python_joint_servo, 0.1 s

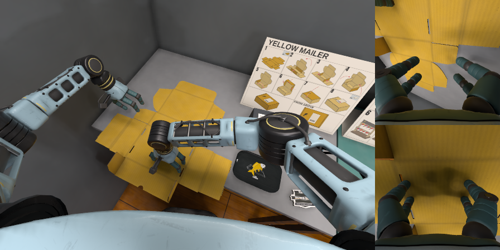R joints 61 -6 -105 75 64 -73 18, 337 107 815, 0 0 -100, 33 94 0, 99, tips 19 -58 131, 19 57 131, -19 57 131, -19 -58 131. L joints 48 46 -54 67 89 -76 -101, 535 279 891, 1 -43 -90, 34 85 -40, 64, tips 18 40 124, 19 -40 124, -19 -40 123, -19 40 123. Torso joints 784. Base. Head 6 59. Camera 121 8 1469, 51 5 -86, 10 -99 0
right.servo_j([1.072, -0.102, -1.832, 1.318, 1.115, -1.271, 0.321])
right.gripper.move(0.099)
right.move_thumb(0.019, -0.058, 0.131)
right.move_index(0.019, 0.057, 0.131)
right.move_middle(-0.019, 0.057, 0.131)
right.move_ring(-0.019, -0.058, 0.131)
left.servo_j([0.840, 0.809, -0.950, 1.169, 1.549, -1.327, -1.759])
left.gripper.move(0.064)
left.move_thumb(0.018, 0.040, 0.124)
left.move_index(0.019, -0.040, 0.124)
left.move_middle(-0.019, -0.040, 0.123)
left.move_ring(-0.019, 0.040, 0.123)
torso.move(0.784)
base.move(0.000, 0.000, 0.000)
head.move(0.100, 1.030)

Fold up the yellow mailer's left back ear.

right.servo_j([1.065, -0.106, -1.838, 1.306, 1.112, -1.264, 0.316])
right.gripper.move(0.100)
right.move_index(0.019, 0.059, 0.131)
right.move_middle(-0.019, 0.059, 0.131)
left.servo_j([0.860, 0.749, -0.935, 1.037, 1.564, -1.314, -1.869])
left.gripper.move(0.063)
left.move_thumb(0.018, 0.040, 0.123)
left.move_index(0.019, -0.040, 0.123)
head.move(0.103, 1.029)
